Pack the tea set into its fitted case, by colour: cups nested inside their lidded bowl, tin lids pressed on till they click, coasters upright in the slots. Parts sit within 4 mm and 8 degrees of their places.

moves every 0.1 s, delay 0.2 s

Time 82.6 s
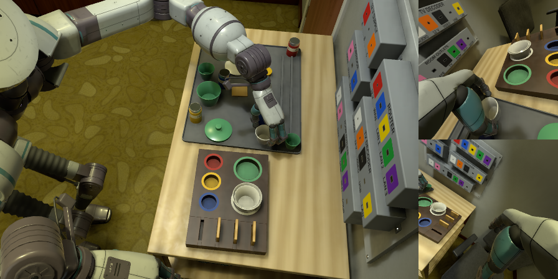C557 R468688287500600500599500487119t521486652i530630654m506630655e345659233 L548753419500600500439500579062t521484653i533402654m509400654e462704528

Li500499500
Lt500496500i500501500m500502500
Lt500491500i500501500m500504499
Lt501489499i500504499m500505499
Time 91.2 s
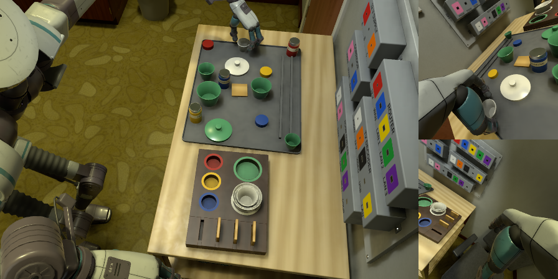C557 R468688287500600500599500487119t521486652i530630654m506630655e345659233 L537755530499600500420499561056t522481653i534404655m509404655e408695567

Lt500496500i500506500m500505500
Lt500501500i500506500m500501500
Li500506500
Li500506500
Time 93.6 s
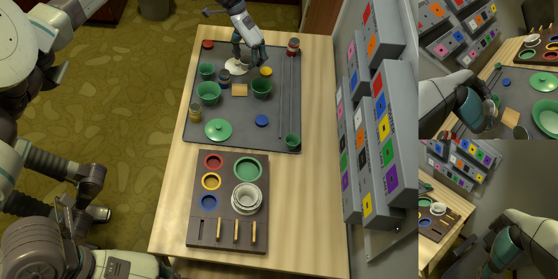C557 R468688287500600500599500487119t521486652i530630654m506630655e345658233 L534729476499600501423499564042t522476653i533416654m509411654e424692560

L498500444500502500500e531500481
L498500445e531497480
L497500445e530499479
L497499444499501499500e532500474
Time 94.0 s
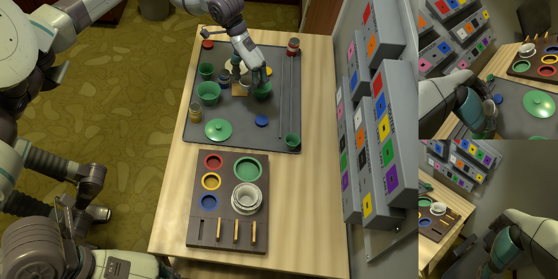C557 R468688288500600500599500487119t521486652i530630654m506630655e345658233 L533729454499600500424499565042t522476653i533416654m509411654e437692553

L497500444499502499500e533500471
L497501445500502500500e532500471
L498501445e533500467
L498499444e532499465
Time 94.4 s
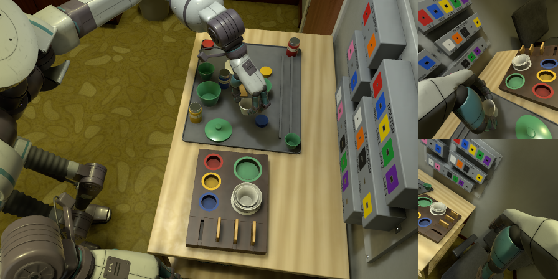C557 R468688288500600500599500487119t521486652i530630654m506630655e345658233 L531729427500600500426499567042t522476653i533416654m509411654e451692542

L497500445499501500500e530499464
L497500445499502499500e529499462
L498500445e528498460
L498502444500501500500e527499458
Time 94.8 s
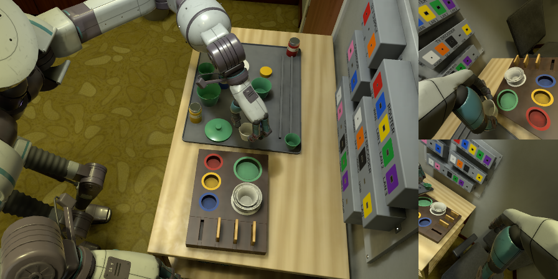C557 R468688287500600500599501487119t521486652i530630654m506630655e345658233 L530729402499600500427499568042t522476653i533416654m509411654e465691526

L497504444500501500500e525500456
L497506445500501499500e522501457
L497509448499502499500e519503458
L498514453e516506461
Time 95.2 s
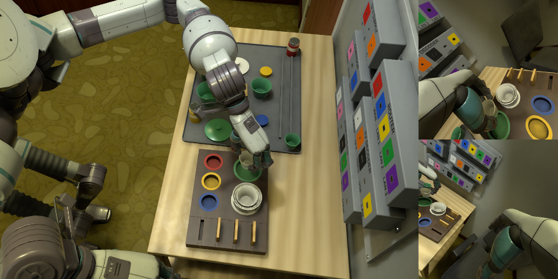C557 R468688287500600500599501487119t521486652i530630654m506630655e345658234 L529729381499600501428499569042t522476653i533416654m509411654e476691507

L499522467i500503500
L500528482
L500526493
L500521499
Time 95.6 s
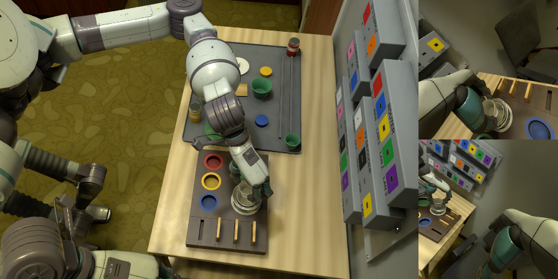C557 R468688287500600500599500487119t521486652i530630654m506630655e345658233 L528738360499600500429499570042t522476653i534415655m509411655e483693491

L499512501
hold
L500500500
hold
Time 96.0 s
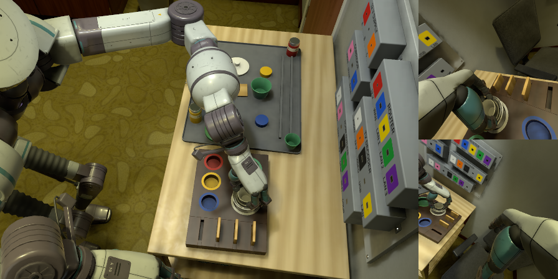C557 R468688288500600500599500487119t521486652i530630654m506630655e345659233 L528745359500600500429500570042t522476653i534415655m509411655e483699490

Lt497508500i500497500m500496500
Lm501497500
Lt498509500i499497500m501497499
Lt499509500i499497500m500497500
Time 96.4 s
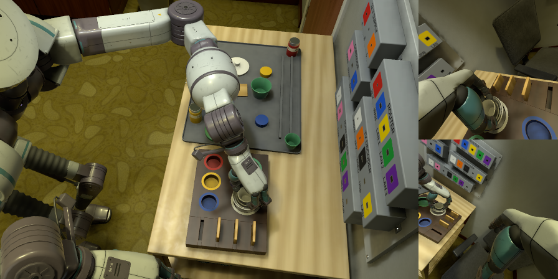C557 R468688287500600500599500487119t521486652i530630654m506630655e345659233 L528745359500600500429500570046t521478653i534414655m509410654e483699490

Lt499504500i499496500m498496500
Lt499501500i499496500m498495501
Lt500498500i498496500m498496500
Li498496500m498496500
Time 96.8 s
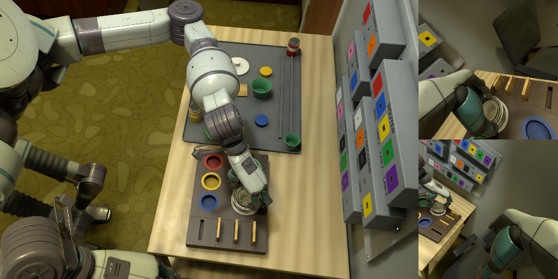C557 R468688287500600500599500487119t521486652i530630654m506630655e345659233 L528745359500600500429500570059t519487653i533410655m508405654e483699490

Lt500498500i498496500
hold
hold
hold
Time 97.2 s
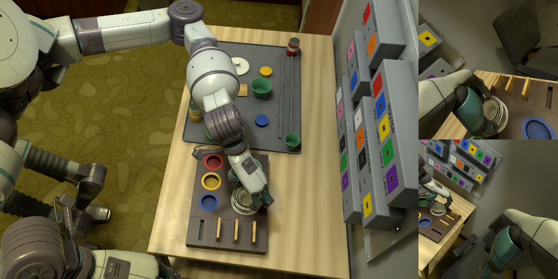C557 R468688287500600500599500487119t521486652i530630654m506630655e345659233 L528745359500600500429500570061t519485653i530405655m506401654e483699490

L500493502t503495500i504503500m503503500
L500486506t503492500i504504500m503507500e499489504
L500486519t502489500i503505500m502510500
L500491534t501495500i501505500m501505500
L500496546t500496500i500505500m500505500
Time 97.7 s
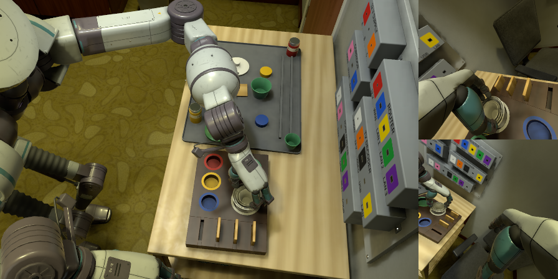C557 R468688287500600500599500487119t521486652i530630654m506630655e345659233 L528743359500600500429500570058t520483653i532406655m508402654e483697491

L500497552501500501500t500496500m500503500e481497542
L500498553t500500499i500501500m500501500e478496544
L500498552t500496499i500502499m500502499e476498542
L500499552t500499500i500500499m500501500e474500541
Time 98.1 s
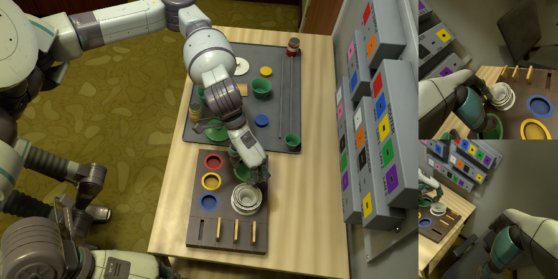C557 R468688288500600501599500487119t521486652i530630654m506630655e345659233 L528740375500600500429500570043t522475654i534412655m509410654e477696507

L501500553t500498500i500501500e472500540
L501501553t500496500i500502500m500502500e471500538
L501500553t500492499i499504500m500504499e469499537
L500501553t499500500i500499500m500500501e468499535
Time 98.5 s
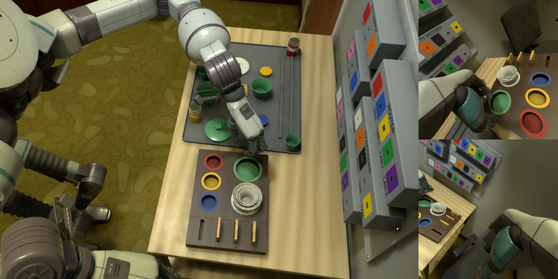C557 R468688287500600501599500487119t521486652i530630654m506630655e345659233 L528739399500600500429500570038t522472653i534414654m509412654e465696525

L500500552t500503500m500499500e468499532
L500500552e467499531
L501500553m500499500e467498528
L501501553e468498525
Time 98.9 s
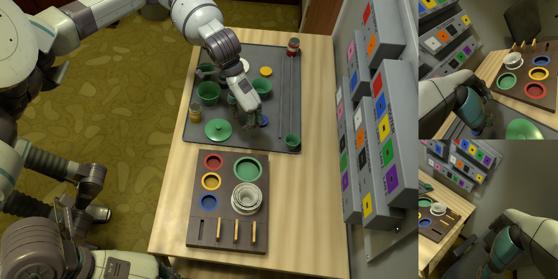C557 R468688287500600501599500487119t521486652i530630654m506630655e345659233 L529739425500600500429500571035t521469653i534414654m509414655e451695541

L500500553e468498523
L500501552e469498521
L501500552
L501501553
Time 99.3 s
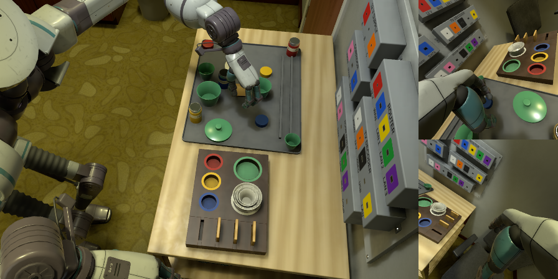C557 R468688287500600501599500487119t521486652i530630654m506630655e345659233 L529739449500600501429499571038t521472653i534413654m509413655e437695552

L500502553
L500503553
L500504552
L501508552e477496510
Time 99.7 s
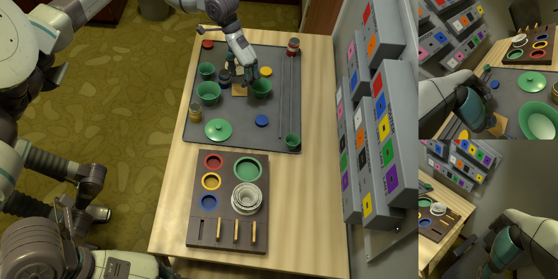C557 R468688287500600501599500487119t521486652i530630654m506630655e345659233 L529740472500600501429499571038t521472653i534413654m509413655e424694560

L501511550e480496508
L500516544500500500500
L500521534
L500522520
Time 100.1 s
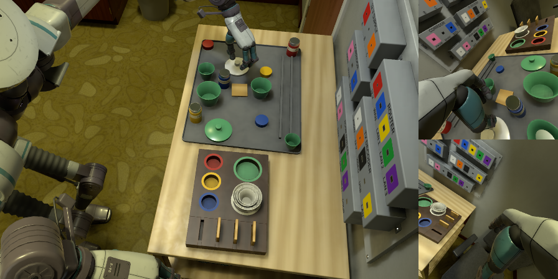C557 R468688287500600501599500487119t521486652i530630654m506630655e345659233 L530743495499600501429499571038t522472653i534413654m509413655e413693565

L500518508
L500511502
L500503500
hold
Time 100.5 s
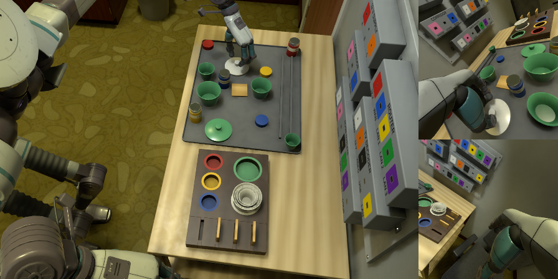C557 R468688288500600500599500487119t521486652i530630654m506630655e345659233 L530751505499600500429499571038t522472653i534413654m509413655e409694567

hold
L500506500t500497500i500503500m500504500
L500512500t500496500i500504500m500505500
L500513500i500504500m500505500
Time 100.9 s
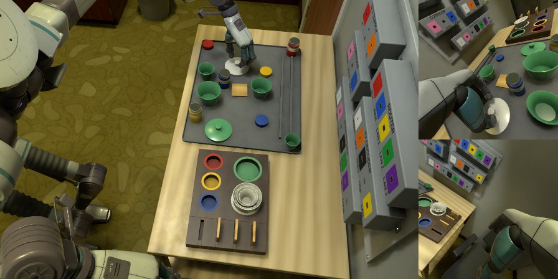C557 R468688287500600500599500487119t521486652i530630654m506630655e345659233 L530752505499600501429499571038t521472653i534413654m509413655e409694567

L500509500t500497500i500504500m500505500
L500505500t500497500i500504500m500505500
Li500504500m500505500
Lt500497500i500504500m500505500
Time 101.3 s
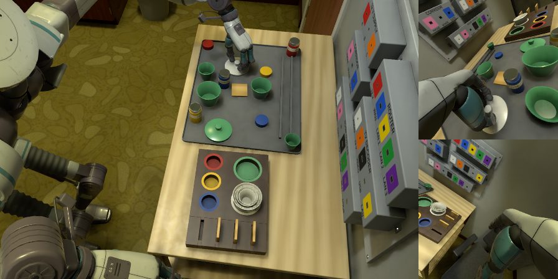C557 R468688288500600500599500487119t521486652i530630654m506630655e345659233 L530757505499600501429499571030t522468653i534417654m509418655e409695566

Lt500497500i500504500m500505500
Lt500497500i500504500m500505500
Lt499497500i500505500m500505500
Lt499496500i500505500m500505500
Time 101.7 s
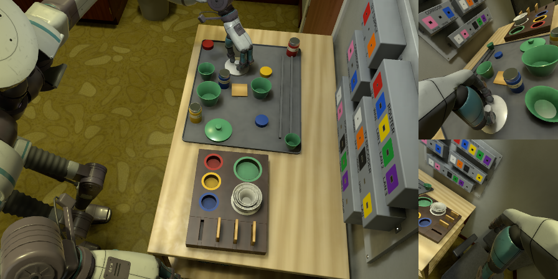C557 R468688287500600500599500487119t521486652i530630654m506630655e345659233 L530758505499600501429499571020t522464653i534423654m509425655e409695566

Lt500501500i500505500m500500499
Lt500501500i500505500
Li500505500
Li500505500
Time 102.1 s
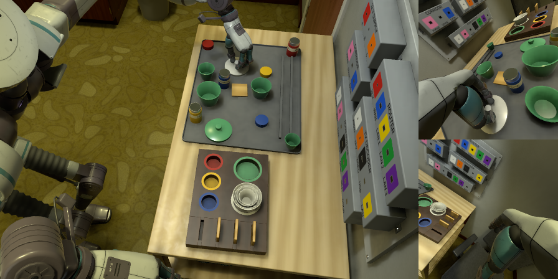C557 R468688287500600500599500487119t521486652i530630654m506630655e345659233 L530757505499600501429499571016t522464653i534429655m509427655e409695566

Lt500499500
Lt500494499i499501499m500502499
Lt501490498i499502499m500504499
L500499500t500494499i499500499m500502499
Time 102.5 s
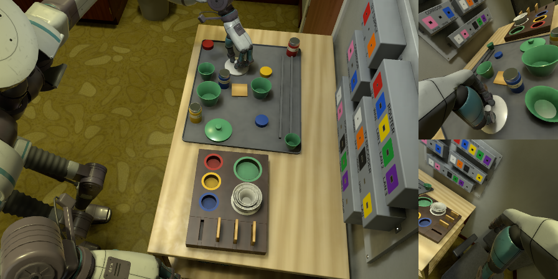C557 R468688287500600500599500487119t521486652i530630654m506630655e345659233 L530758505499600501429499571014t522465653i534433655m509427654e409695566

L500493500t500494499i500502499m500503499
L500485499500501500500m500504499
L500474498t500493498i499503499
L500465495t500492498i499504499m499506498
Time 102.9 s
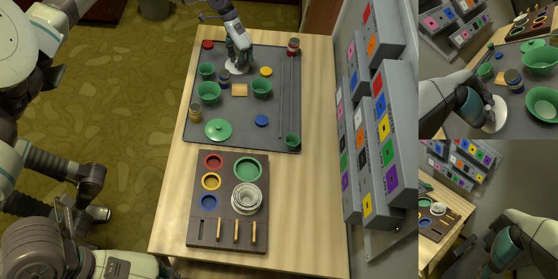C557 R468688288500600500599500487119t521486652i530630654m506630655e345659233 L530756505499600501429499571012t522462653i533433654m509427654e409695566

L500458488500501500500t500491498
L500458480t500490498i499505499e510491497
L501466469500501500500t500489497m500507497
L501477459
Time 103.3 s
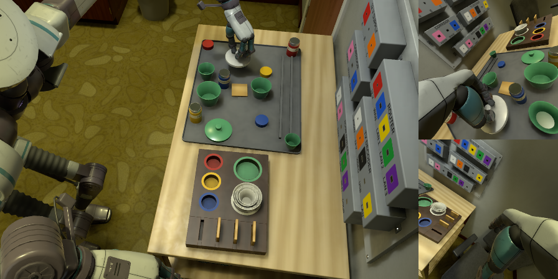C557 R468688288500600500599500487119t521486652i530630654m506630655e345658233 L529742502500600501430499572010t522461653i533434654m509427655e410694566

L501490451500501501500
L501496447500502500500
L500500446500502500500
L500500447e526500487
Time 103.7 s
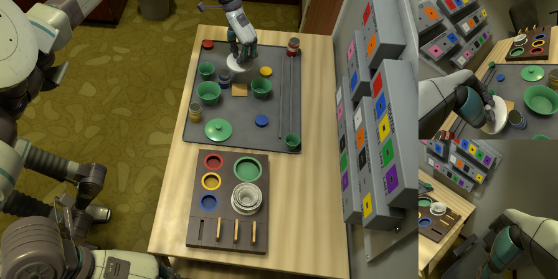C557 R468688287500600500599500487119t521486652i530630654m506630655e345658233 L530731482499600501432499573010t521461653i533435654m509427655e418692563

L500500447499501500500e530499483
L500499446499502500500e529500483
L500500446e530501481
L500500446500501500500e532501478
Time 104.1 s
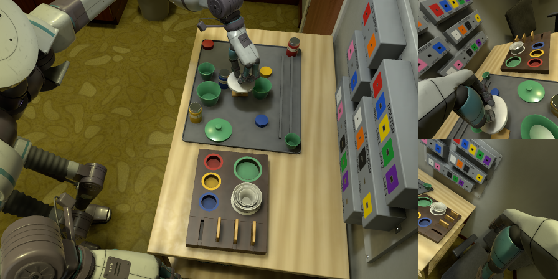C557 R468688288500600500599500487119t521486652i530630654m506630655e345658233 L530731459499600500433499574010t521461653i533435654m509427655e431692556

L500501446500501500500e533501476
L500500446500502499500e533501473
L500499446e532500472
L500499446500501500500e532499470
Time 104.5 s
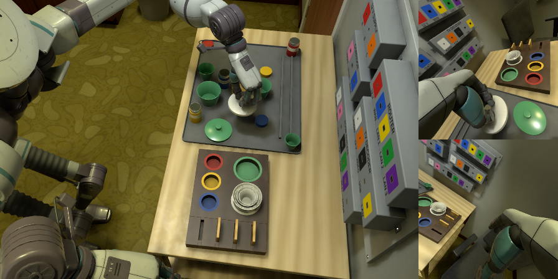C557 R468688288500600500599500487119t521486652i530630654m506630655e345658234 L530732438499600501434499575010t521461653i533435654m509427655e445693546

L500501447500501500500e532500467
L501500446e530499466
L501500446499502500500e529499464
L500500447e528499462
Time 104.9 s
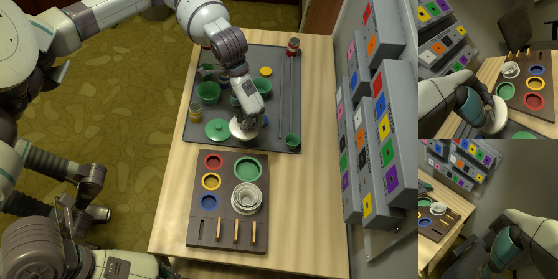C557 R468688287500600500599500487119t521486652i530630654m506630655e345658234 L530731411499600501436498577010t521461653i533435654m509427655e459692533

L500501447500501499500e527500460
L501501447500501499500e525499459
L500502446e523499459
L500504447499502500500e521501458
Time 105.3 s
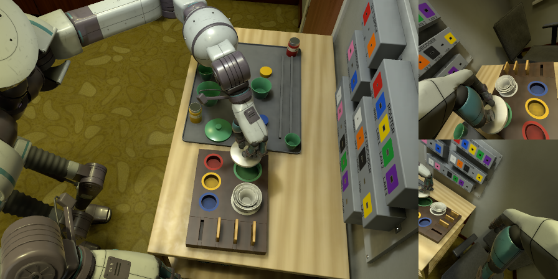C557 R468688288500600500599501487119t521486652i530630654m506630655e345658233 L530732387499600501437498578010t521461653i533435654m509427655e472692516

L500508451e518503459
L500510458500501499500
L500513473
L500514487i500503498m499508496
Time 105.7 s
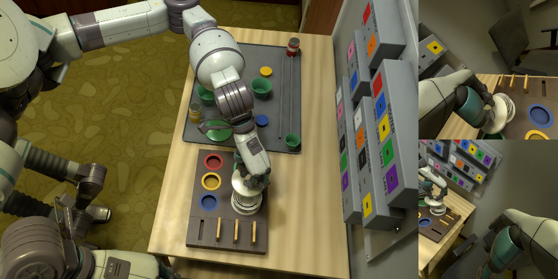C557 R468688287500600500599500487119t521486652i530630654m506630655e345658234 L530734365498600501439498579010t521461653i533435654m509427655e481692496

L500509497
hold
Lt500491498i499501500m500507497
Lt500493498i499500500m500506497
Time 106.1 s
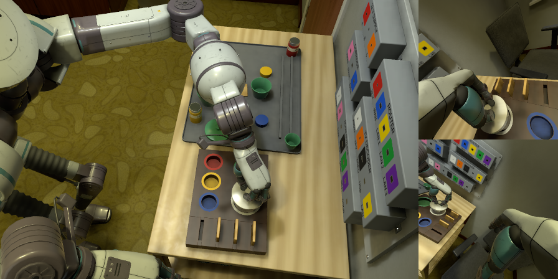C557 R468688288500600500599500487119t521486652i530630654m506630655e345658233 L530739359499600501439499579009t522461653i534435653m509427654e484695490

hold
L499502500499500500500
L499504500
L499506500499500499500
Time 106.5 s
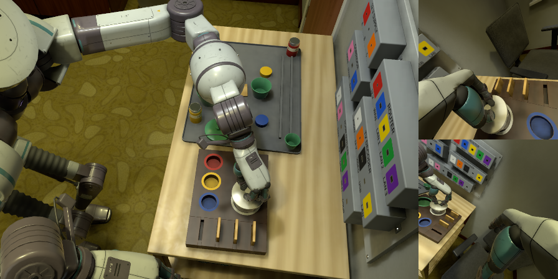C557 R468688287500600501599500487119t521486652i530630654m506630655e345659233 L530739359499600501439499580010t521461653i533434654m509427654e483695490

L500506500
L500506501
L500505501
L500505500
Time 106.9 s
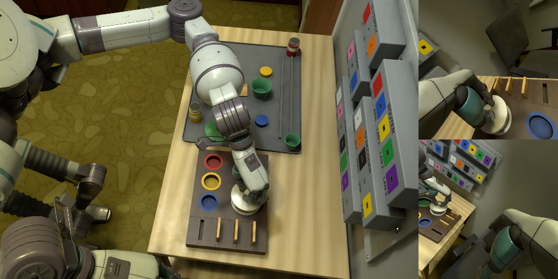C557 R468688287500600500599500487119t521486652i530630654m506630655e345659233 L529741359500600500439501580010t522461653i533434654m509427654e483697491

L500504500
hold
hold
Lt500495499m500505498
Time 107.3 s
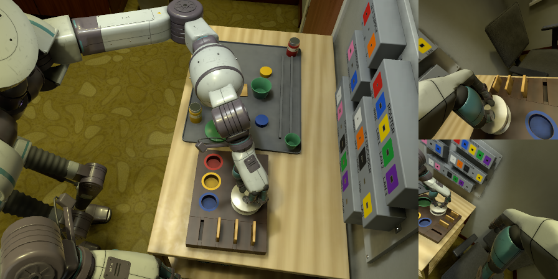C557 R468688287500600500599500487119t521486652i530630654m506630655e345659233 L529743359500600500439501580010t521461653i533434654m509427654e483698491

Lt500498500i500501500m500502500
Lt500501500i500499500m500499500
hold
Lt500501500i500498500m500499500
Lm500499500
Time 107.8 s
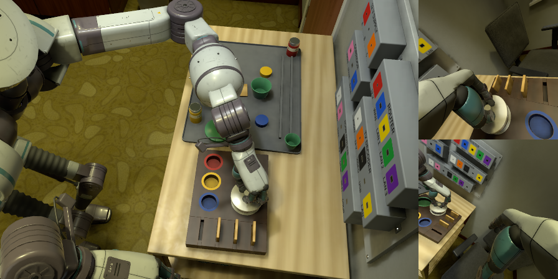C557 R468688287500600500599500487119t521486652i530630654m506630655e345659233 L529743359500600500439501580011t521462653i533434654m509427654e483698491

Lt500503500i500496500m500497500
Lt500507499i500490500m500492499
Lt500507500i500486501m500491500
Lt500503500m500494501
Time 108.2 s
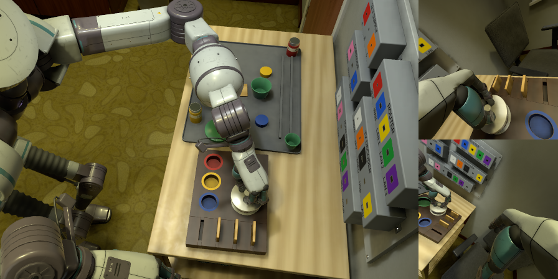C557 R468688287500600500599500487119t521486652i530630654m506630655e345659233 L529743359500600500439500580017t521465653i533431654m509424654e483698491

Lt500499501m500498501
Lt500497500
hold
hold
L501492502t500502500i500497500m500497500
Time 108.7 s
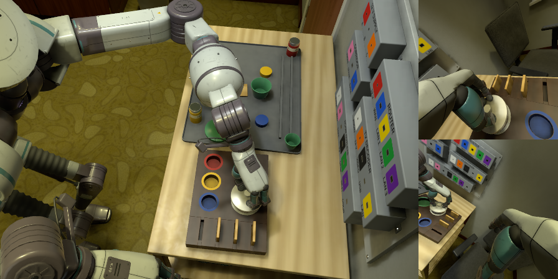C557 R468688287500600500599500487119t521486652i530630654m506630655e345659233 L529743359500600500439500580031t521469653i533418655m509417655e483698491

L502486507t500506500i500493500m500494500e499490505
L505488521t500509500i500490500m500491500e494491518
L508495535t500511500i500489500m500489500e489498529
L510501547500500501500t500512500i500489500m500489500e485503535
